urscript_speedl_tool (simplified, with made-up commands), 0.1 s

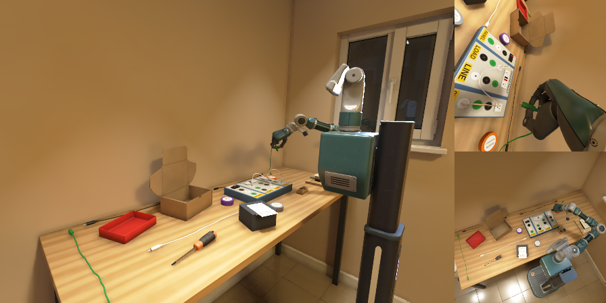R 305 197 1357, -17 87 46, -94 0 -34, 1, tips 19 36 106, 18 58 108, 6 45 63, -11 44 56, -22 42 51. Base. Camera 453, 0 16 99, 100 -2 0

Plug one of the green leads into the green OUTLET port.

speedl(in_tool([0.051, -0.008, 0.077, -0.29, -0.50, -0.38]), a=5)
rq_move(255)
set_thumb([0.000, 0.000, 0.000])
set_index([0.000, 0.000, 0.000])
set_middle([0.000, 0.000, 0.000])
set_ring([0.000, 0.000, 0.000])
set_little([0.000, 0.000, 0.000])
set_base([0.000, 0.000, 0.00])
